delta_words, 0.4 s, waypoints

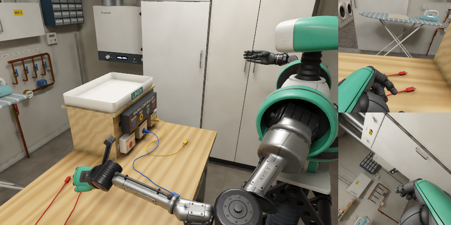R 453 258 1320, -100 2 -3, -3 2 100, 96, tips 15 -12 123, 21 106 124, 4 106 125, -13 107 122, -28 104 102. L -248 545 633, 5 74 67, 100 0 -7, 19, tips 15 -23 124, 15 -71 125, 6 -43 74, -10 -40 66, -21 -39 60. Base. Camera 1540, 1 43 91, 100 -1 0

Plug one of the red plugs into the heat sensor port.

R right 0 L left 71 down 50 away 62 cw 1 open 1t500500500i500501500m500500500r500500500l501500500 B500500500
